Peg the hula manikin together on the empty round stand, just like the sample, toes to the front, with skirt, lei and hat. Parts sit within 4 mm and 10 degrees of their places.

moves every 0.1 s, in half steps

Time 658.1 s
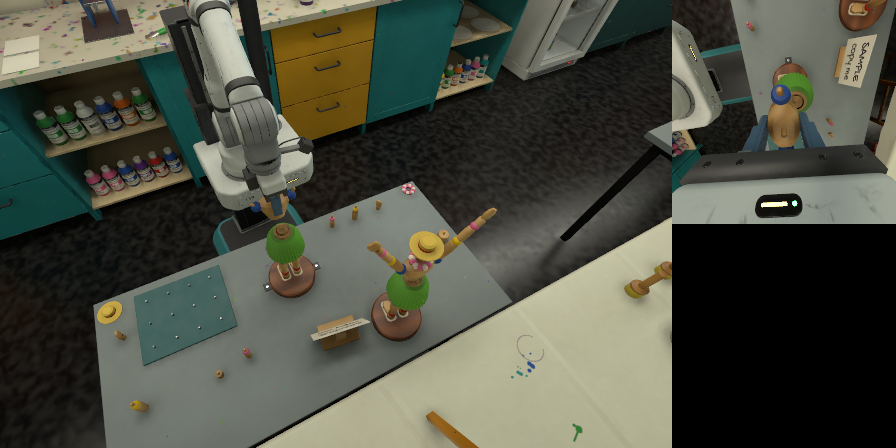C555 R465655372500600500545500411042e428568452

R516508475498498501500
R513508477
R507508487499500498500
R502510493
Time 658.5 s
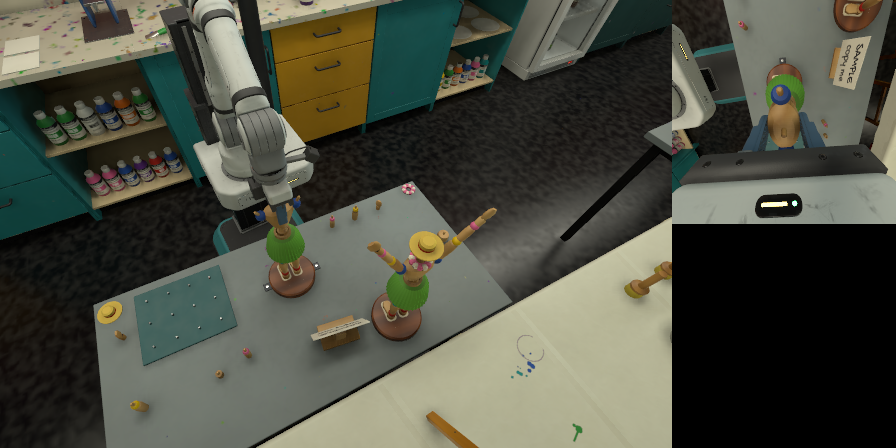C555 R468656368500600500546500411042e430568447

R502512499
R500512500
R500514500
R500514500
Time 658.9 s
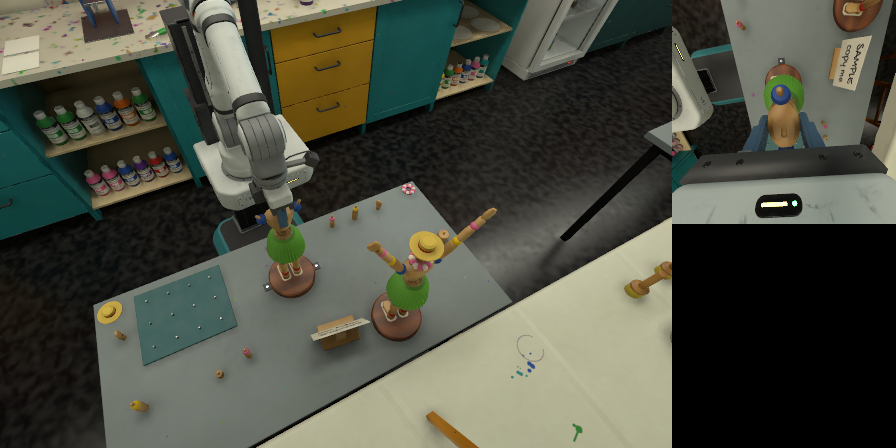C555 R468659367501600499546499411042e430569446

R501512502
R500510503
hold
R500502500
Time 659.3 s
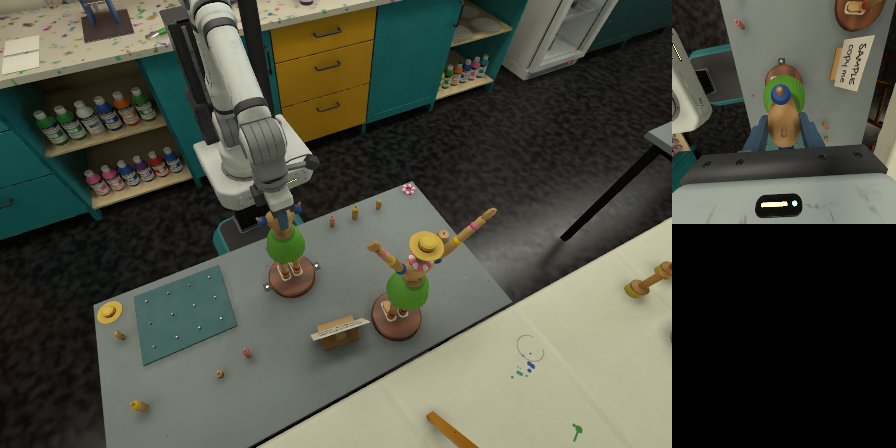C555 R468661367501600499546499411042e431569446

hold
hold
R500500500
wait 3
R500500500500500500513
hold
hold
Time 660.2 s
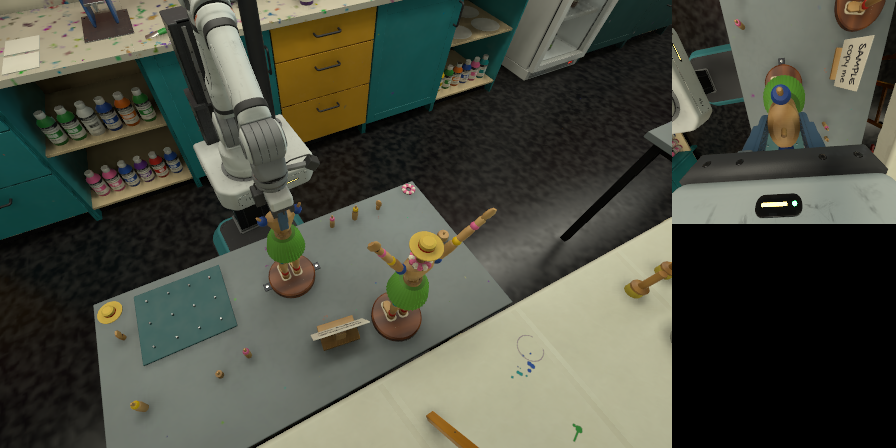C555 R468661367501600499546499411045e431569446

hold
hold
hold
R500480500
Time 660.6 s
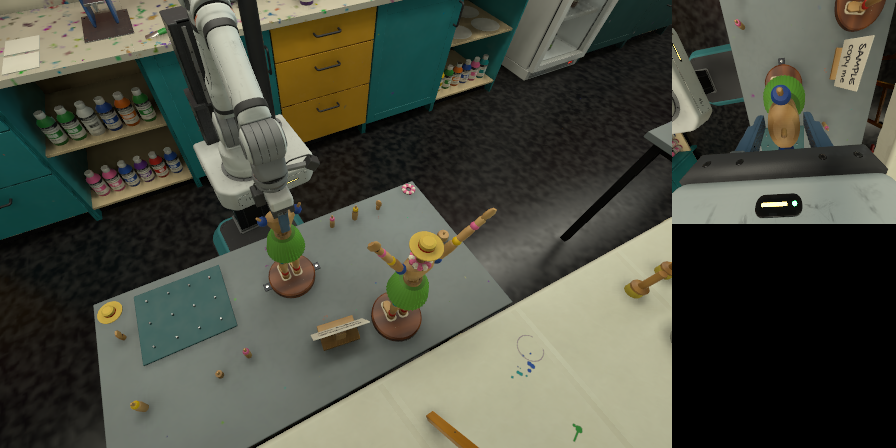C555 R468661367501600499546499411055e431569446

R499458498
R496438498
R492430493
R475440474
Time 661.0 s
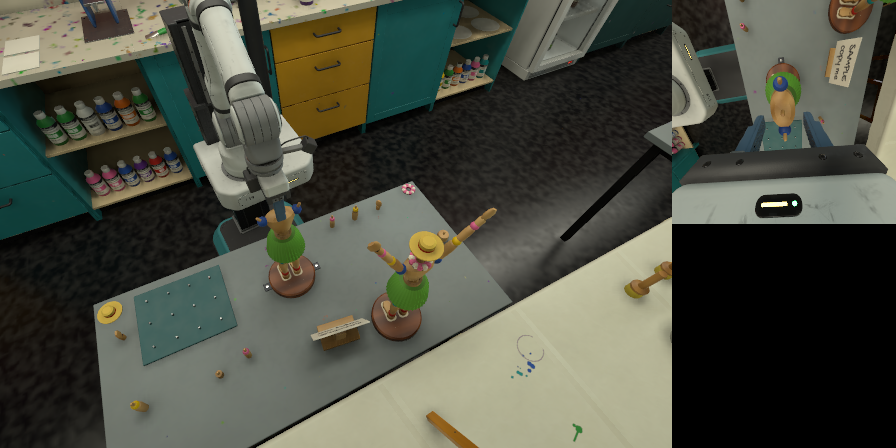C555 R467648366501600499546499411055e429568449

R452464451
R437500432
R432530423
R436554421
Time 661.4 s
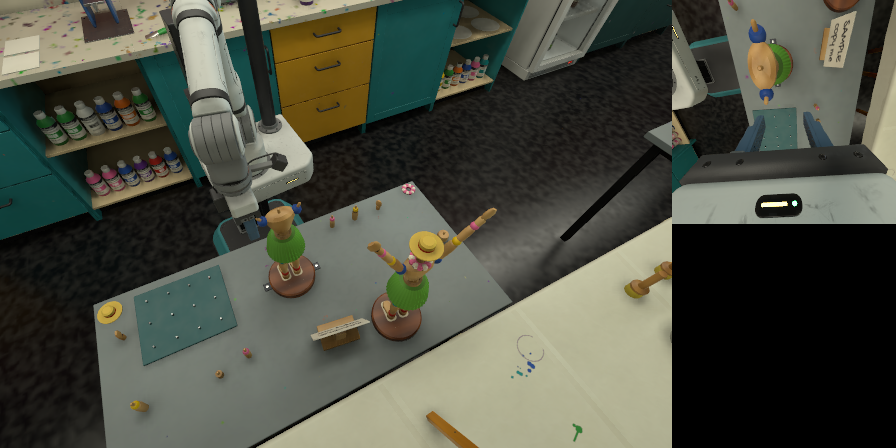C555 R454649351501600500546499411055e430569441

R442566423
R451576427
R457584429
R463590433
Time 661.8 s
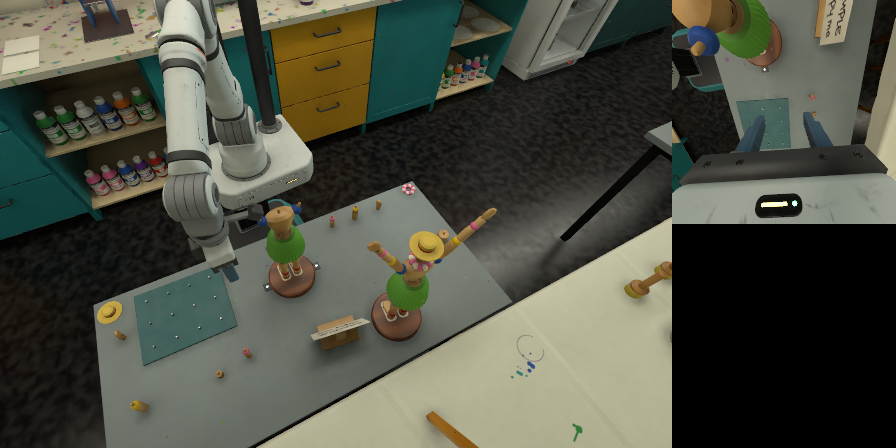C555 R443666336501600500546500411055e430574424

R467594435
R472596435498502501500
R476598437
R478598439500500500500
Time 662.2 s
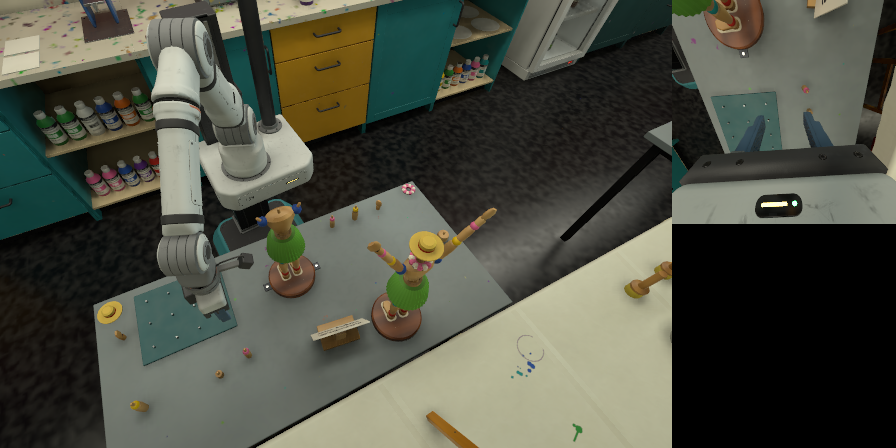C555 R438684323500600500545500411055e430583406

R479598440
R479598438
R481598436498500501500
R480596435
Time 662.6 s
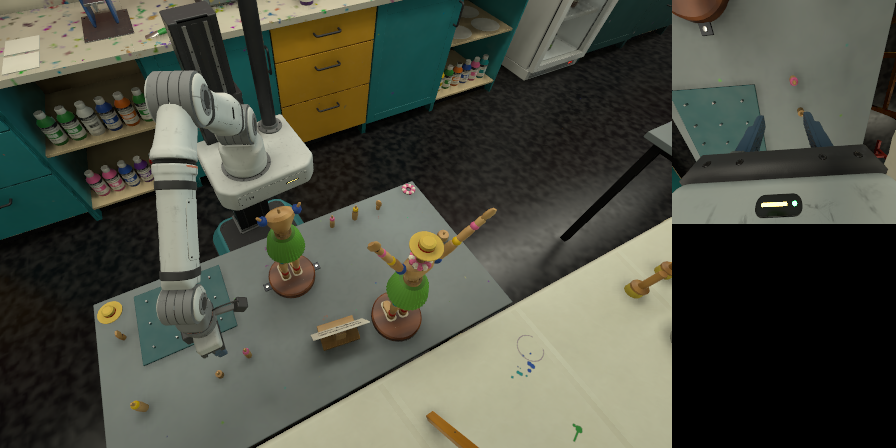C555 R433705310500600501545500411055e429597388

R477592434
R478576443
R483556455
R490528475
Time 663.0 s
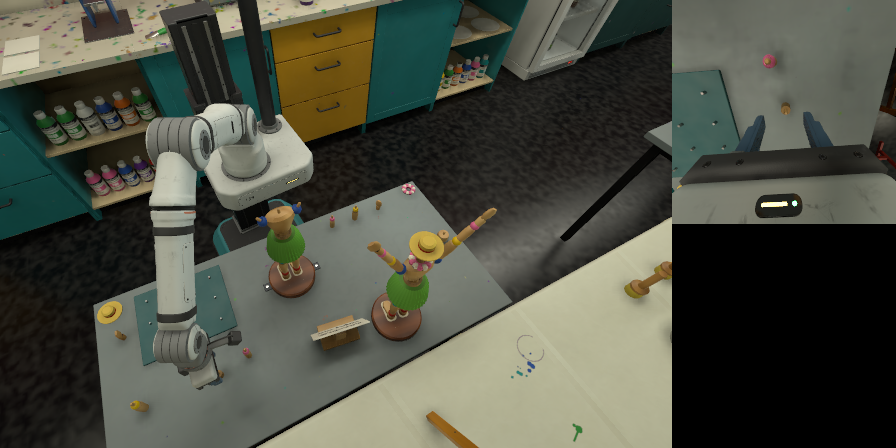C555 R428722297500600501545500411055e427612375

hold
hold
hold
R501522502500500500482
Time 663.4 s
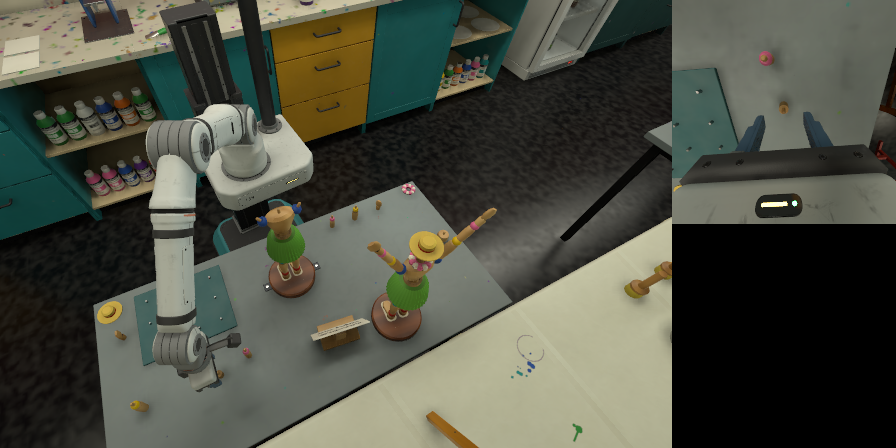C555 R428722296500600500545500411055e426614375

R501544502497500500500
R501550502
R500544500
R500538500
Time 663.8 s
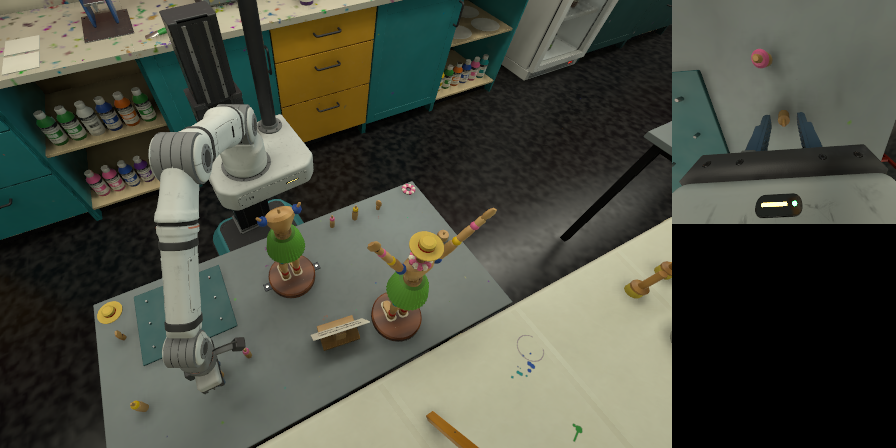C555 R428733296500600499545499411037e426618372

R500534500
R498518501
R500506500
hold
hold
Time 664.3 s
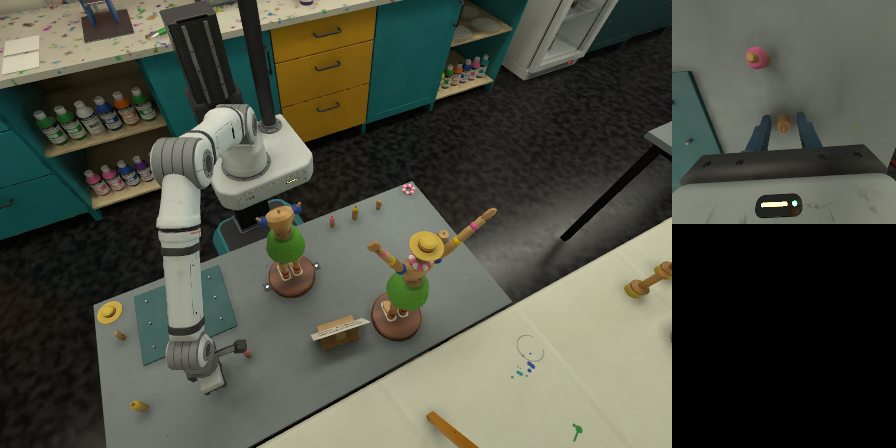C555 R428736297500600499545499411037e427620371

R500506500500500500463
hold
R500506500
hold
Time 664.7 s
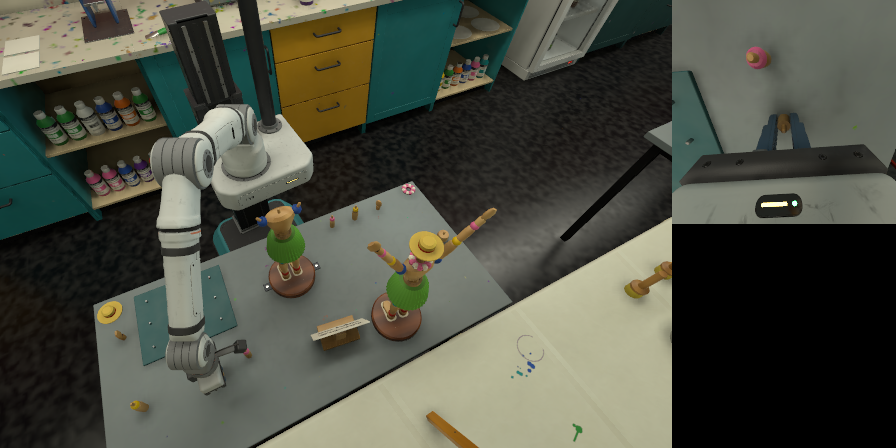C555 R428736297500600499545499411016e427621371

hold
hold
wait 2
R501484502
R507458505
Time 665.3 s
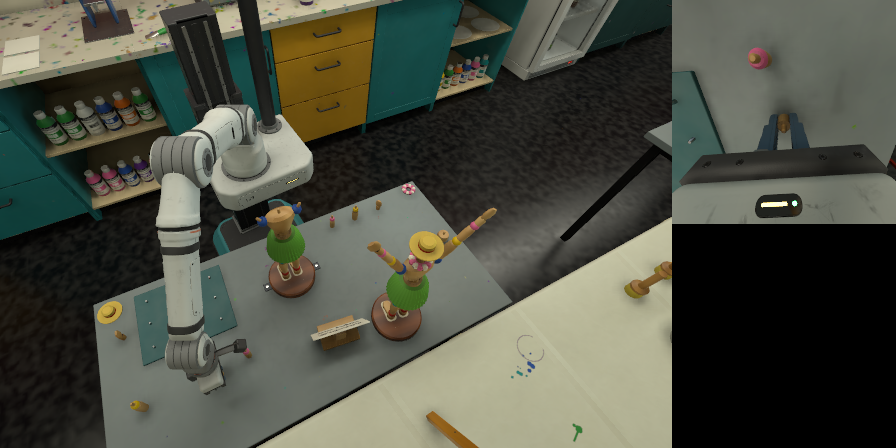C555 R428734297500600499545499411016e427620371

R518428519
R533414535
R544408547
R549408553
